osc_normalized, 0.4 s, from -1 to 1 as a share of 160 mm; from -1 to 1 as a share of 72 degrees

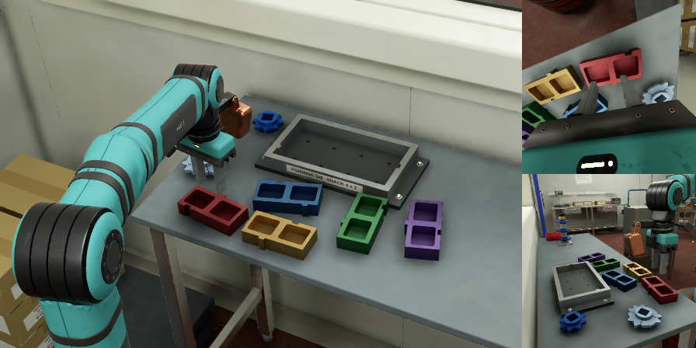R 559 262 894, 0 0 -100, -7 100 0, 40. Camera -315 -725 1990, 55 54 -64, 64 -76 -8

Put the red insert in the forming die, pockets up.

[-0.008, 0.027, -0.313, 0.000, 0.000, 0.000, 0.27]
